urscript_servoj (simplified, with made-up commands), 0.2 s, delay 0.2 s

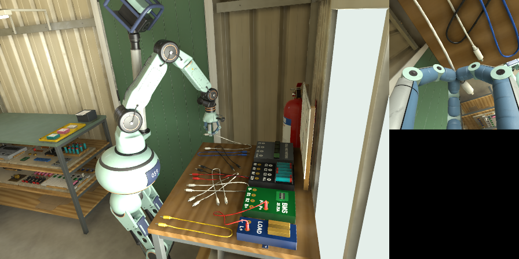R joints -46 29 112 -7 35 -162, 307 332 74, 0 0 -100, -83 -56 0, 0, tips 0 -5 133, 10 6 133, -6 3 134. Torso joints 299. Base. Camera 714 -1019 711, -33 86 -39, 94 32 -9
servoj([-0.8029, 0.5063, 1.9575, -0.1289, 0.6088, -2.8328])
rq_move(255)
set_thumb([0.000, -0.005, 0.133])
set_index([0.010, 0.006, 0.133])
set_middle([-0.006, 0.003, 0.134])
set_torso([0.299])
set_base([0.000, 0.000, 0.0000])

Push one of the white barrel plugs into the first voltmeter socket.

servoj([-0.8065, 0.4802, 1.9491, -0.1218, 0.6472, -2.8372])
set_thumb([0.000, 0.002, 0.129])
set_index([0.002, 0.001, 0.128])
set_middle([0.003, -0.002, 0.127])
set_base([0.000, 0.000, 0.0001])
